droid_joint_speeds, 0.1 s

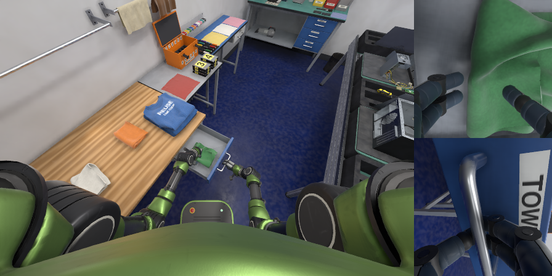R joints 11 -12 72 37 -50 -82, 444 -126 723, 63 71 -31, 21 23 95, 0, tips 0 -5 141, 12 -5 142, -12 -3 143. L joints -19 -8 87 19 -32 155, 470 65 744, 13 -8 -99, 84 -52 16, 44, tips 0 31 146, 12 -30 147, -12 -30 147. Torso joints 692. Base. Head 0 60. Camera 99 0 1681, 50 0 -87, 0 -100 0

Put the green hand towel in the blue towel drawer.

[0.00, 0.00, 0.00, 0.00, 0.00, 0.00, 1.00, 0.000, 0.000, 0.000, 0.000, 0.000, 0.000, 0.000, 0.000, 0.000, 0.00, 0.04, -0.16, 0.08, 0.12, -0.09, 0.65, 0.000, 0.000, 0.000, 0.000, 0.000, 0.000, 0.000, 0.000, 0.000, 0.000, 0.000, 0.000, 0.00, 0.00, 0.00]
